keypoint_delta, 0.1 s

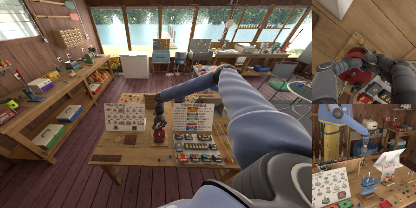R 27 827 636, 0 100 0, 82 0 57, 9, tips 0 -16 157, 15 9 156, -15 22 160. Base. Camera 932, 0 64 77, 100 0 0

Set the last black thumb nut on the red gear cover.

R500500501503500511495500487t500507497i500500501m500489496 B500500500
